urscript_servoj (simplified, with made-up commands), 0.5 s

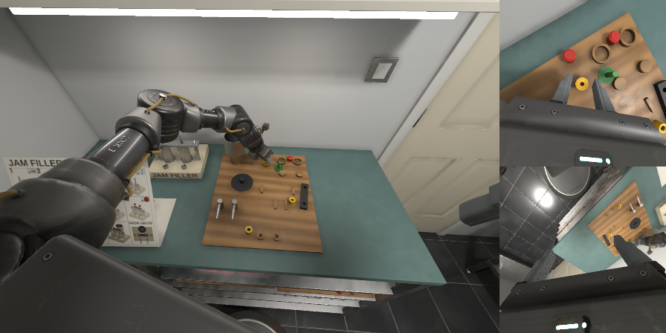R joints 151 41 -79 138 -68 59 -138, 266 -183 488, 11 16 -98, 20 96 18, 110. L joints 85 23 -112 67 -38 -5 -71, 725 185 56, 44 -23 -87, -46 -89 0, 38. Torso joints 809. Base. Head 21 46. Camera 125 29 645, 64 25 -72, 36 -93 0
right: servoj([2.6407, 0.7169, -1.3776, 2.4147, -1.1946, 1.0283, -2.4091])
right: rq_move(0)
left: servoj([1.4898, 0.4010, -1.9490, 1.1730, -0.6699, -0.0849, -1.2390])
left: rq_move(166)
set_torso([0.809])
set_base([0.000, 0.000, 0.0000])
set_head([0.3708, 0.8081])

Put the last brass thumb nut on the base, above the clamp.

left: servoj([1.4428, 0.3904, -1.9574, 1.1503, -0.6289, -0.1044, -1.2569])
set_head([0.3686, 0.8074])
